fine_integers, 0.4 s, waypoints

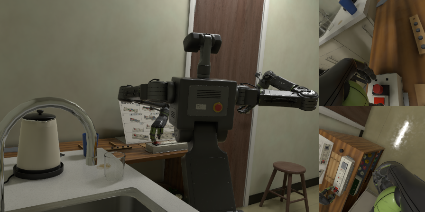R 238 -318 331, 8 94 -33, 34 -34 -88, 96, tips 15 -12 123, 21 106 124, 4 106 125, -13 107 122, -28 104 102. L 360 135 79, 0 -2 -100, 74 -67 1, 50, tips 15 -9 124, 23 -74 125, 7 -74 125, -10 -41 64, -22 -40 57. Base. Camera -1418 559 534, 96 -23 -14, -23 -97 6
23815,-31789,33141,-19044,-2743,-3117,9600,1496,-1206,12306,2110,10569,12422,396,10637,12531,-1253,10674,12161,-2814,10440,10220,36004,13544,7904,28562,12749,-172,5015,1483,-907,12444,2342,-7434,12491,658,-7411,12532,-985,-4105,6431,-2166,-3981,5713,0,0,0

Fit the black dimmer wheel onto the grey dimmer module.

23802,-31780,33148,-19045,-2744,-3110,9600,1492,-1200,12307,2112,10562,12425,393,10631,12533,-1256,10666,12164,-2815,10434,10224,38818,9535,9666,24393,19573,-83,3929,1488,-1974,12474,2338,-7427,12493,669,-7370,12513,-987,-4013,6578,-2165,-3978,5877,4,8,-2
